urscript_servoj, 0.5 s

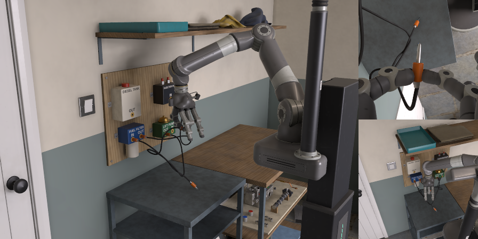R joints 37 42 81 111 158 -84 100, 502 176 1123, 0 -4 -100, -97 25 -1, 8, tips 0 -18 156, 30 98 175, 0 14 160, -30 95 176. Torso joints 847. Camera -529 1396 1600, 63 -73 -26, -76 -65 -1
servoj([0.6438, 0.7329, 1.4071, 1.9311, 2.7586, -1.4644, 1.7396])
rq_move(241)
set_thumb([0.000, -0.018, 0.156])
set_index([0.030, 0.098, 0.175])
set_middle([0.000, 0.014, 0.160])
set_ring([-0.030, 0.095, 0.176])
set_torso([0.847])

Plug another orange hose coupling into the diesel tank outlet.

servoj([0.5517, 0.8192, 1.4926, 1.8469, 2.7335, -1.6709, 1.4115])
rq_move(255)
set_thumb([0.000, -0.003, 0.148])
set_middle([0.000, -0.010, 0.144])
